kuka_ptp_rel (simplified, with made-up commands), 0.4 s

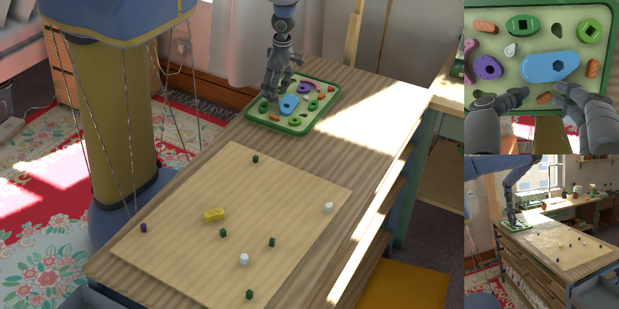R joints 101 0 -119 114 -60 -2 -70, 524 151 49, 0 0 -100, 3 -100 0, 45, tips 0 -34 177, 15 33 178, -15 33 178. Torso joints 788. Base. Camera 1455 -1329 1185, -47 62 -63, 79 61 1

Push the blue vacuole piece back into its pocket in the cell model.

PTP_REL {A1 -0.05, A2 -0.17, A3 0.03, A4 -0.39, A5 -0.01, A6 0.15, A7 -0.17}
GRIP(44.4)
